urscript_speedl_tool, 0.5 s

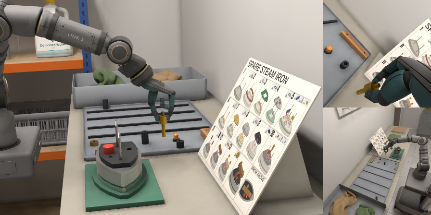R -9 348 1312, 0 100 -1, 99 0 15, 8, tips 13 24 104, 13 51 105, 5 38 53. Base. Camera 467, -1 24 97, 100 4 0

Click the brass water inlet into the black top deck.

speedl(in_tool([-0.157, -0.127, -0.040, 0.01, -0.03, 0.00]), a=5)
rq_move(255)
set_thumb([0.000, 0.000, 0.000])
set_index([0.000, 0.000, 0.000])
set_middle([0.000, 0.000, 0.000])
set_base([0.000, 0.000, 0.000])
